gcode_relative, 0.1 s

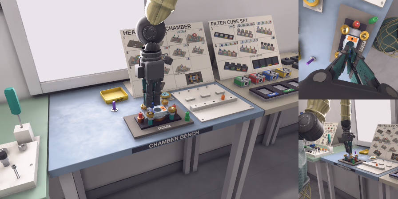R 608 -270 87, 0 0 -100, -77 63 0, 6. Base. Camera 298 285 440, 44 -76 -48, -87 -49 -2

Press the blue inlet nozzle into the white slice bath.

G91 G1 X-0.5 Y0.0 Z-2.9 A0.0 B0.0 C0.0 S0.0
